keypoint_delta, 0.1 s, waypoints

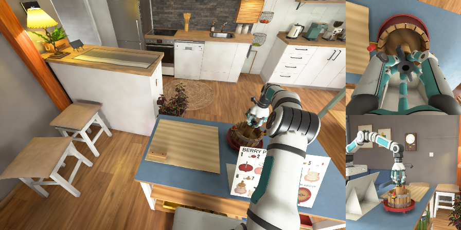R 523 661 625, 3 100 2, 62 0 -78, 31, tips 0 -21 146, 25 -8 147, 15 22 147, -13 17 146, -18 -5 145. Base. Camera 877, 0 69 73, 100 0 0

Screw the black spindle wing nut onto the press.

R499502504523500492478500500t501523486i461516469m480467475r524479480l522505487 B500499500
